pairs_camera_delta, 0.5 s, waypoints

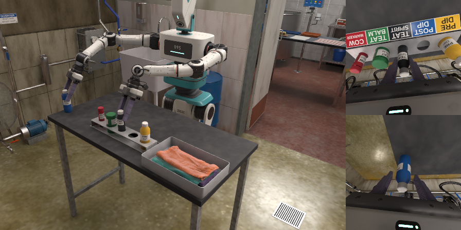R -658 -111 1709, -43 89 12, 59 38 -71, 72. L -268 14 1451, -34 94 4, 78 30 -55, 38. Base. Camera 791, 3 -89 -45

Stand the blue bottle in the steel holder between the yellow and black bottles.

R: position x=+0 y=+3 z=+2 rotation rx=+0.1 ry=+0.1 rz=-0.3 grip=-22 | L: position x=+0 y=+21 z=+11 rotation rx=-0.1 ry=+0.0 rz=+0.1 grip=-8 | base forward=+0 left=+0 turn_left=+0.0
